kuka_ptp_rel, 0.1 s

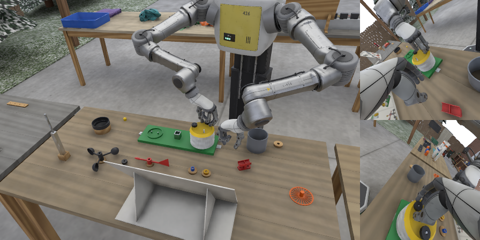R joints 69 37 -82 109 79 -44 -12, 534 51 120, 1 -1 -100, -8 100 -1, 28, tips 15 28 134, 26 72 135, 6 72 135, -12 46 64. L joints 60 57 -64 92 112 -62 -61, 627 217 131, -1 0 -100, 12 99 -1, 33, tips 15 -26 134, 26 -75 135, 7 -75 136, -11 -44 71. Torso joints 792. Base. Camera 1369 545 847, -64 -50 -59, -57 82 -7

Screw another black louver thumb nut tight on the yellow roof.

R: PTP_REL {A1 0.62, A2 -2.46, A3 1.88, A4 -4.75, A5 7.59, A6 -6.63, A7 -14.25}
R: GRIP(27.5)
R: SET_ring({ring_x 0.5, ring_y -0.4, ring_z 1.6})
L: GRIP(32.8)
